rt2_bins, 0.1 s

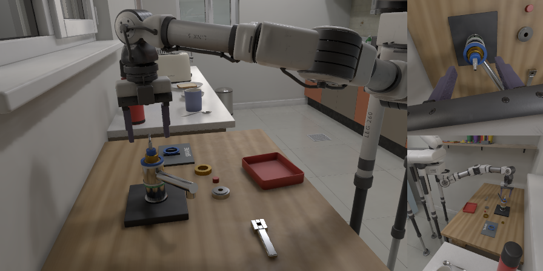R 845 -179 183, 0 0 -100, -98 19 0, 67. Base. Camera 1010 450 413, -40 -85 -35, -89 44 -5

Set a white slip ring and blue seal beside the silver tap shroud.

0 128 128 117 128 128 128 100 128 128 128
